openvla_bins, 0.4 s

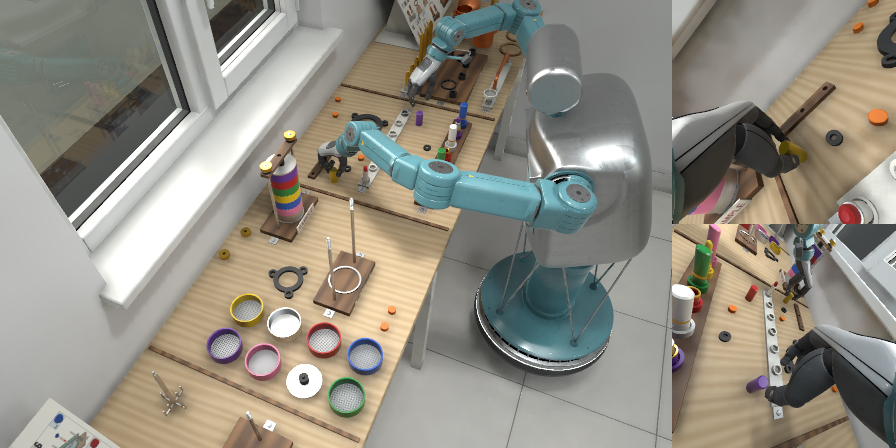R 266 -390 1725, 6 64 77, -86 42 -29, 25, tips 14 19 124, 15 74 125, 6 44 74. L -7 -156 1621, 5 65 76, 86 35 -36, 8, tips 15 -31 124, 16 -64 125, 6 -43 73. Base. Camera 1177, -5 -64 -76

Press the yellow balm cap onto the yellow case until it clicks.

128 128 128 128 128 128 65 128 128 128 128 128 128 128 128 128 141 100 100 131 147 150 0 128 124 127 128 131 127 128 128 126 128 128 128
